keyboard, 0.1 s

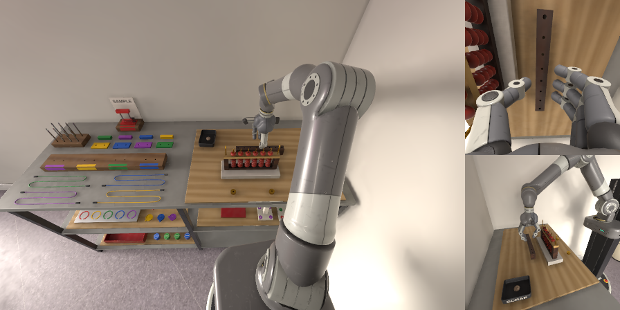R 148 660 669, 0 100 6, -2 -6 100, 42, tips 0 -34 176, 30 31 178, 0 31 178, -30 31 178. Base. Camera 774, 0 76 65, 100 0 0

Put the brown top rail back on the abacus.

> f8
